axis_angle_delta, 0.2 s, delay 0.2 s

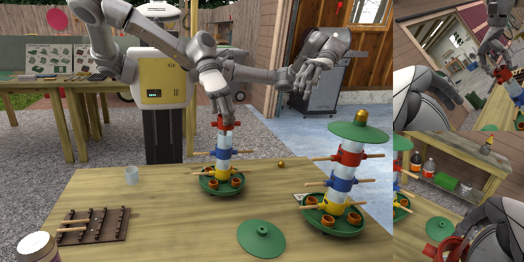R 595 158 257, 3 23 -97, 100 -7 1, 45, tips 13 18 134, 26 79 135, 7 79 135, -11 47 60. L 552 434 312, 29 -40 -87, -51 70 -50, 66, tips 12 -10 134, 25 -92 136, 7 -92 135, -11 -44 72. Base. Camera 1238 -65 513, -89 19 -41, 20 98 1

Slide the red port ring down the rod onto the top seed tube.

right position: 0.0 0.0 -2.7; rotation: 0.88 -0.46 0.10 0.1; gripper: 3.1; thumb: 0.2 2.7 -0.6; index: -0.1 -1.3 -0.2; middle: 0.0 -1.4 -0.5; ring: 0.0 -0.1 0.0
left position: 0.0 0.0 0.0; gripper: 6.6; thumb: 0.0 0.0 0.0; index: 0.0 0.0 0.0; middle: 0.0 0.0 0.0; ring: 0.0 0.0 -0.1
base: 0.0 0.0 0.0
